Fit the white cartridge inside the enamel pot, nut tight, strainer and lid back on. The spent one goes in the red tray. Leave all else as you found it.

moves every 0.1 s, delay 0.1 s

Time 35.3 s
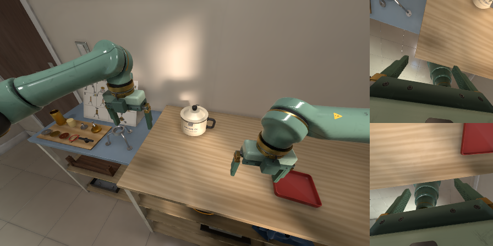C541 R550601307500600499599500484110e616534276 L456583345501600500599500483110e396545306 E510541

hold
B500499497
B502496488
L501499499 B504493477
R502500500 B505490466
B506486455
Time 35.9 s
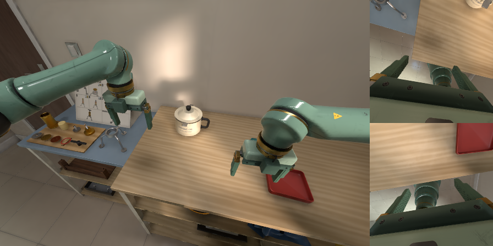C541 R550601307500600499599499484110e615534277 L456583345501600500599499483110e395545304 E510541

B507483446
B508480437
B509478431
B510476426
B511475423
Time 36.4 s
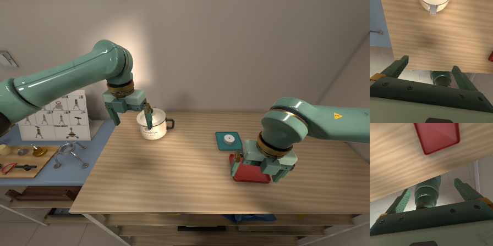C541 R550601307500600499599500484110e613534278 L456583345501600500599499483110e393544303 E510541

B510475422
B510475421
B510476424
B509478429
B509480435
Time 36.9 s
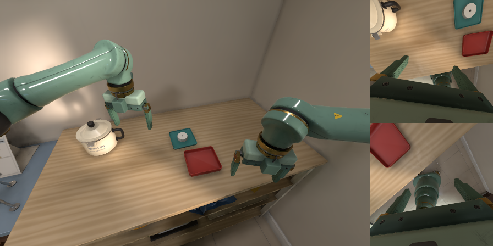C541 R550601307500600499599500484110e613534278 L456583345500600500599500483110e392544303 E510541

B508482443
B507484451
B506487461
B504491472
B502495484
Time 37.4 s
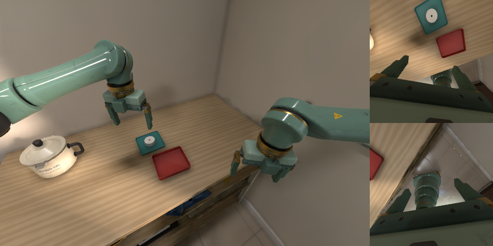C541 R550601307500600499599500484110e614534277 L456583345500600500599500483110e394544305 E510541

hold
hold
L499500500
hold
hold
